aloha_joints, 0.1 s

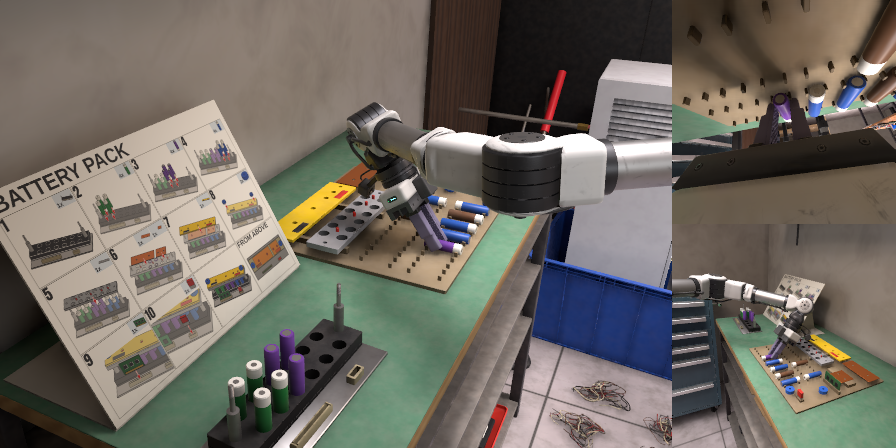R joints -32 87 97 79 68 109 -43, 705 -62 25, -58 6 -82, -10 -99 0, 18. Torso joints 620. Base. Camera 503 918 557, 33 -83 -45, -93 -37 0
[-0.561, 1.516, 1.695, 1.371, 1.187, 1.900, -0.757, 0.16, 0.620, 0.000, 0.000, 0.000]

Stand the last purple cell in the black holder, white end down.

[-0.561, 1.517, 1.696, 1.371, 1.187, 1.901, -0.756, 0.08, 0.620, 0.000, 0.000, 0.000]
